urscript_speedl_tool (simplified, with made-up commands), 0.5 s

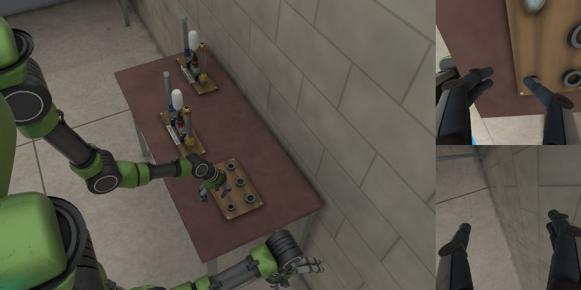R 213 1121 412, 54 83 14, 79 -56 24, 126, tips 0 -75 146, 12 74 147, -12 74 147. L -33 1315 808, -5 100 0, 98 5 19, 50, tips 0 34 146, 12 -33 147, -12 -33 147. Base. Camera 2129, -1 78 63, 100 1 0

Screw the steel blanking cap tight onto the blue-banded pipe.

right: speedl(in_tool([0.007, 0.001, 0.001, 0.00, 0.00, 0.00]), a=5)
right: rq_move(0)
right: set_thumb([0.000, 0.000, 0.000])
right: set_index([0.000, 0.000, 0.000])
right: set_middle([0.000, 0.000, 0.000])
left: speedl(in_tool([0.006, 0.001, 0.004, 0.00, -0.01, 0.00]), a=5)
left: rq_move(153)
left: set_thumb([0.000, 0.000, 0.000])
left: set_index([0.000, 0.000, 0.000])
left: set_middle([0.000, 0.000, 0.000])
set_base([0.089, 0.191, 0.000])
